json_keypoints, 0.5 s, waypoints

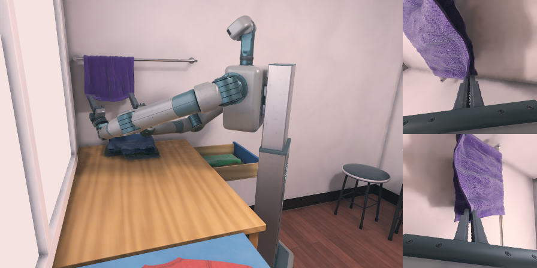R 747 -33 1092, 67 -40 62, -53 32 79, 7. L 920 113 1084, 70 -36 62, 54 -29 -79, 3. Base. Camera -243 1285 1335, 36 -89 -28, -92 -38 3
{"right": {"points": [666.2, 15.4, 1017.6, 754.3, -37.3, 1081.1, 740.1, -28.7, 1102.3]}, "left": {"points": [836.3, 157.0, 1009.7, 926.2, 109.9, 1074.7, 913.5, 116.7, 1093.0]}, "base": [0.0, 0.0, 0.000]}

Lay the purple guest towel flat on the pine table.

{"right": {"points": [604.0, 52.8, 1067.6, 706.7, 2.5, 1106.2, 696.7, 7.4, 1130.2]}, "left": {"points": [780.5, 209.4, 1068.6, 881.5, 155.7, 1107.1, 872.5, 160.5, 1129.5]}, "base": [0.0, 0.1, 0.000]}
